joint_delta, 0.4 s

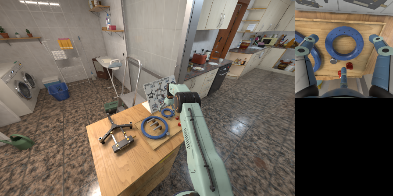R joints 25 60 49 3 67 81, 605 -288 58, -1 1 -100, -29 -96 0, 136, tips 0 -76 146, 66 38 147, -65 38 147. Torso joints 305. Base. Camera 50 174 713, 74 -33 -59, -41 -91 0

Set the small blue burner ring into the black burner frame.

R500501506501489499501t500500500i500500500m499500500 B500500500
